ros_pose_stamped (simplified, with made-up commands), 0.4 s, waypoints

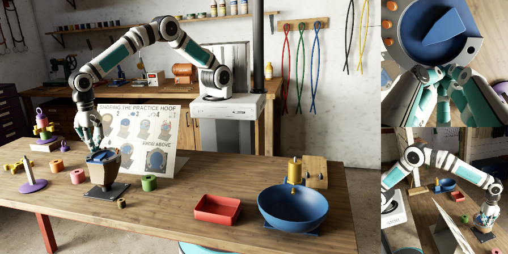R 603 -338 170, 1 -1 -100, 5 -100 1, 0, tips 0 -11 148, 11 -3 150, -1 1 147, -9 9 149, -10 -4 151. Base. Camera 1463 436 596, -87 -37 -33, -36 93 -9
pose: {position: {x: 0.6031, y: -0.3384, z: 0.1697}, orientation: {x: 1.000, y: 0.027, z: 0.003, w: 0.003}}
gripper: {position: 0.0003}
thumb: {thumb_x: 0.0000, thumb_y: -0.0108, thumb_z: 0.1480}
index: {index_x: 0.0109, index_y: -0.0034, index_z: 0.1496}
middle: {middle_x: -0.0005, middle_y: 0.0009, middle_z: 0.1470}
ring: {ring_x: -0.0092, ring_y: 0.0087, ring_z: 0.1490}
little: {little_x: -0.0105, little_y: -0.0040, little_z: 0.1514}
base: {forward: 0.0000, left: 0.0000, turn_left: 0.000}

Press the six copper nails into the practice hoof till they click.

pose: {position: {x: 0.6031, y: -0.3345, z: 0.1763}, orientation: {x: 0.999, y: 0.033, z: 0.001, w: 0.002}}
gripper: {position: 0.0000}
thumb: {thumb_x: 0.0000, thumb_y: -0.0058, thumb_z: 0.1450}
index: {index_x: 0.0024, index_y: 0.0001, index_z: 0.1445}
middle: {middle_x: 0.0005, middle_y: 0.0016, middle_z: 0.1464}
ring: {ring_x: -0.0038, ring_y: 0.0002, ring_z: 0.1441}
little: {little_x: -0.0010, little_y: -0.0009, little_z: 0.1464}
base: {forward: 0.0000, left: 0.0002, turn_left: 0.000}
